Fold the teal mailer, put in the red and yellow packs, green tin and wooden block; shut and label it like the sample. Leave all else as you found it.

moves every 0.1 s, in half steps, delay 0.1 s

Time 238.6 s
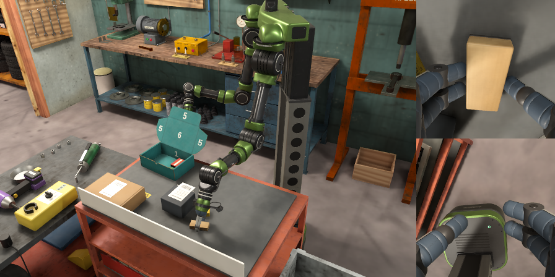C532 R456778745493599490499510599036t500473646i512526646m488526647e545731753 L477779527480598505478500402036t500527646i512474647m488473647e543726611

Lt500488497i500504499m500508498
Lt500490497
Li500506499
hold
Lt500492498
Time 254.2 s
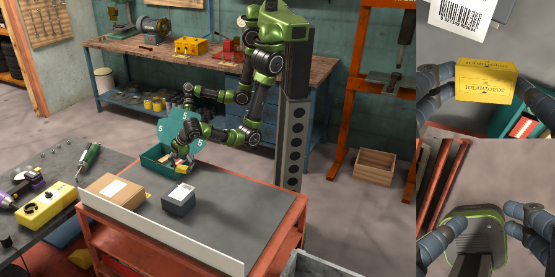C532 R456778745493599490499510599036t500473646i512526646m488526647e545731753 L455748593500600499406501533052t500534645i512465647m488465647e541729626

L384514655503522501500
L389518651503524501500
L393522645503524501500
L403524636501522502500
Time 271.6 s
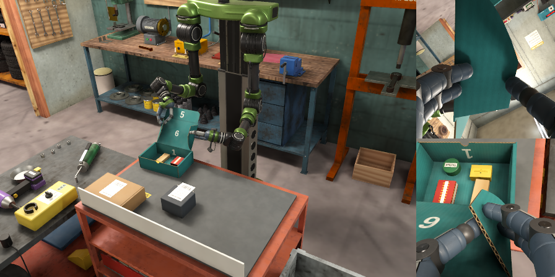C532 R426738687483573434404503528000t500495643i512505646m488518648e471732788 L471743659416514552452437439038t500529645i512479645m488468645e556732720

L489502512
L490504514499494503500t500487497i500502499m500515499
hold
L490504514t500486496i500503499m500515499
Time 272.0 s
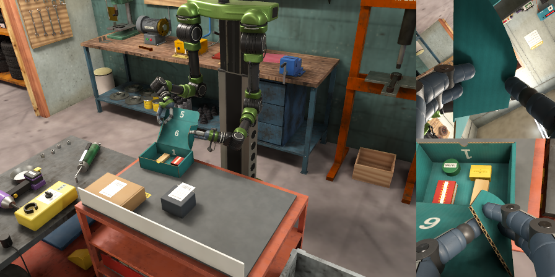C532 R426738687483573434404503528000t500495643i512505646m488519648e471732788 L470743659415514551453436439036t500528644i512481644m488470644e556732721

hold
Lt500484495i500503499m500516499
hold
Lt500483494i500506498m500514499
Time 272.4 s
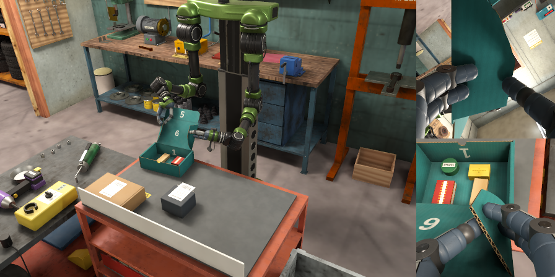C532 R427738687483573433404504528000t500495643i512505646m488517648e471732788 L470743660415514551453436439020t500519642i512484643m488481642e556732722

Rm500477491 Lt500488496i500509498m500510499
Lt500490498i500509499m500509499
Rt500517490m500480492 Lt500492498i500508499m500508499
Lt500493499i500507499m500507499
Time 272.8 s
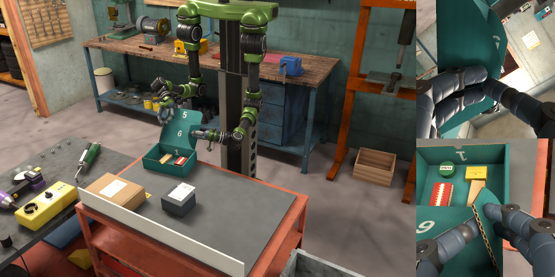C532 R427738686484572433404505528000t500494643i512505645m488514648e472732789 L469743661414514550454436438000t500505638i512494641m488494641e557732722

R501498502500500500500 L501498502500500500500t500493499i500507499m500506499
Lt500493498m500506499
Lt500492497i500507498m500507498
R503500501 Lt500492496i500508497m500508497
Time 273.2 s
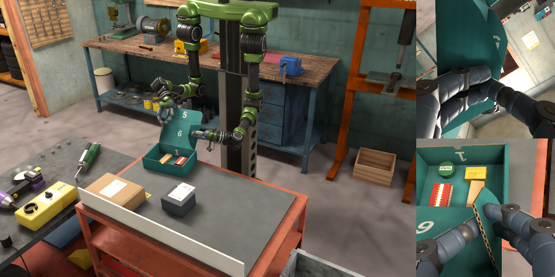C532 R427738686484572433404505528000t500494643i512505645m488513647e472732789 L469743660414514550454436438000t500503639i512496642m488496642e557732723

L501500502t500491496i500509497m500508497
Lt500492497i500508497m500507498
Lt500498500i500502500m500502500
Lt500507506i500497504m500496505
hold
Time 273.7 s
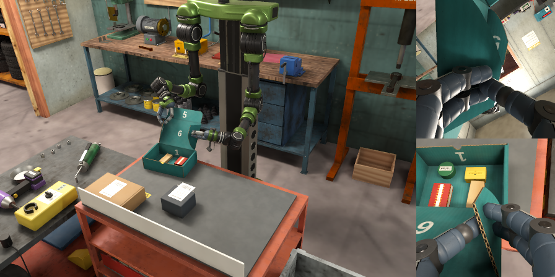C532 R427738686484572433404504528000t500494643i512505645m488513647e472732789 L469743660414514550454436438000t500503640i512497643m488497643e557732723

Lt500505504m500498503
Lt500500501i500499501m500499501
Rt500518490i500486493m500482493 Lt500501500
Lt500491496i500506497m500506497
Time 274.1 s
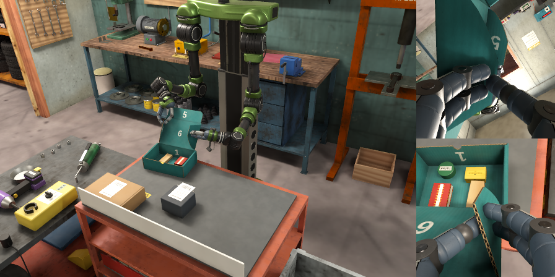C532 R427738686484572433404505528000t500494643i512505645m488513647e472732789 L469743660414514550454436438000t500509645i512496646m488496646e557732722

L503500501t500483491i500513494m500512494
Lt500479488i500516492m500515492
Lt500486492i500511495m500511495
L501500502t500494497i500505498m500505498
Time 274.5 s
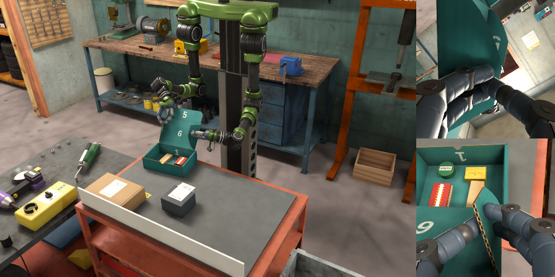C532 R427738686484572433404505528000t500494643i512505645m488513648e472732789 L469743660414514550454436438000t500503642i512499644m488499644e557732722

Lt500501500i500499500m500500501
Lt500504501i500497501m500497501
Li500497501m500497501
Lm500497501
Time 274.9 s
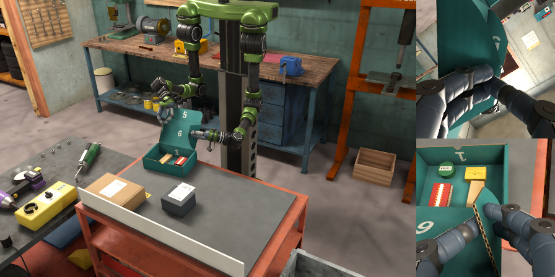C532 R427738686484572433404505528000t500494643i512505645m488513648e472732789 L469743660414514550454436438000t500507643i512498645m488499645e557732722

L500496500493516492500t500501500i500496501m500496501
L500492494486536477500t500503501i500494502m500494502
L501490491480550464500t500510502i500486502m500486502
L504494492478552457500t500505502i500492502m500492502
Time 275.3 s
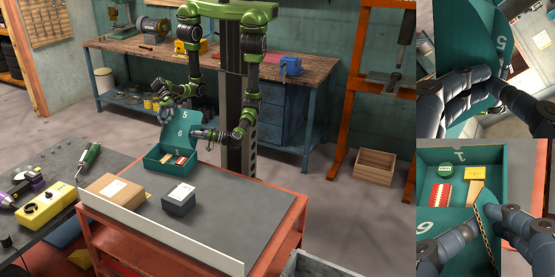C532 R427738687484572433404505528000t500494643i512505645m488513648e472732789 L469743660421521558444437446000t500509644i512496645m488496645e556732719

L510500497481544460500t500511501i500484501m500484501
L513502500484534469500t500503501i500491501m500491501
Rt500518489m500483494 L514504504490522480500t500509500i500483500m500483500
L514504506t500503500i500494500m500494500
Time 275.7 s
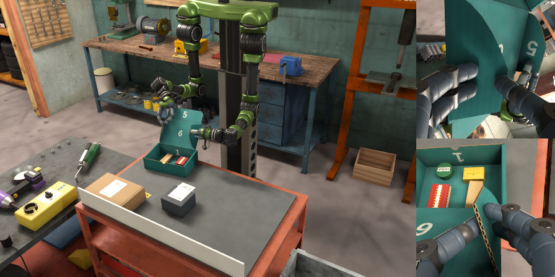C532 R427738686484572433404505528000t500494643i512505645m488513648e472732789 L471743660443541571422446468019t500518646i512482647m488482647e550732706

L514506506t500511500i500492500m500492500
L514506506497500499500t500507500i500501500m500500501
L514508506498498501500t500515499i500492500m500492500
L513508506t500516499i500491500m500491500
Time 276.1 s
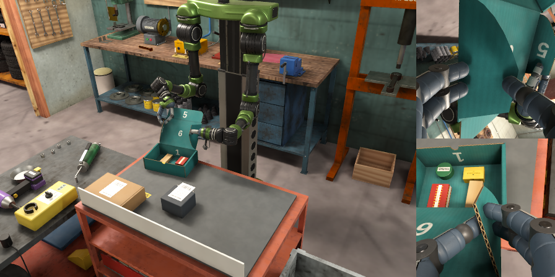C532 R427738686484572433404505528000t500494643i512505645m488513648e472732789 L473745660446544572419448472035t500527645i512475647m488475647e550732705

L512510511503486510500t500515499
L509512516509472520500t500508500i500497500m500497500
L505514522515456533500t500502500
L497514524518448543500t500498501
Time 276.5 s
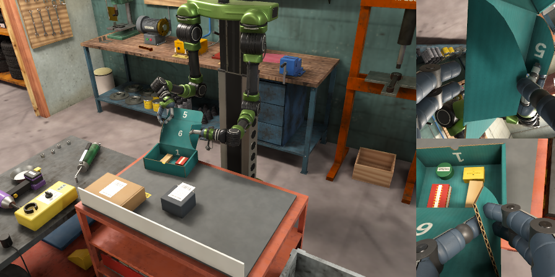C532 R427738686484572433404505528000t500494643i512505645m488513648e472732789 L475746662437539567426444464057t500541645i512467647m488467647e552732710

L489512525522444548500t500496501
L484510522522442550500t500495501
L481508521522440550500t500495501
L479508519522438550500t500495500
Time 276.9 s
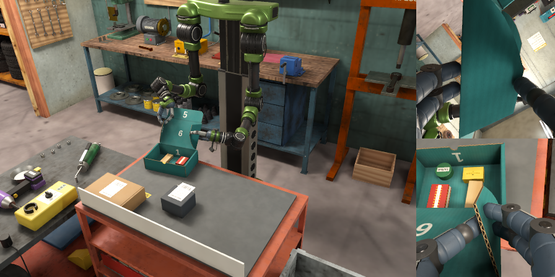C532 R427738687484572433404505528000t500494643i512505645m488513648e472732789 L472747665413513547457434439052t500537645i512468647m488468647e558732726

L486508515518448538500t500496500
Lt500497500
Lt500497500
hold
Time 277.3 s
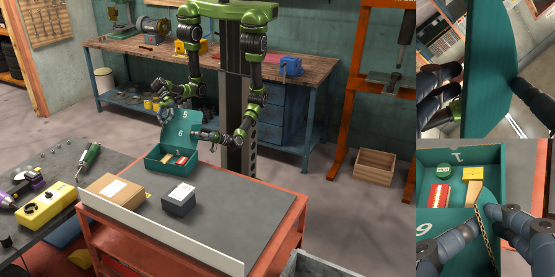C532 R427738687484572433404505528000t500494643i512506645m488513648e472732789 L470748666403492524487435425049t500534646i512468647m488468647e565730735

hold
hold
L499500503499502498500i500501500m500501500
L497500503498506494500t500493499i500505499m500505499
